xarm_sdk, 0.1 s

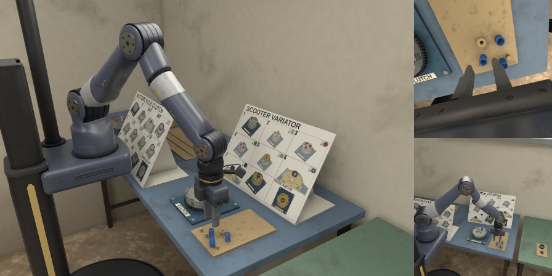R 256 -479 71, 0 0 -100, -1 -100 0, 34. Base. Camera -159 -1182 639, 47 80 -37, 86 -51 -2
arm.set_servo_cartesian([255.6, -479.3, 70.7, -179.8, 0.3, -0.5])
arm.set_gripper_position(259)
base.move(0.0, 0.0, 0.0)

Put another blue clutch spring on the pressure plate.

arm.set_servo_cartesian([255.6, -479.9, 64.3, -180.1, 0.3, -0.5])
base.move(0.0, 0.1, 0.0)
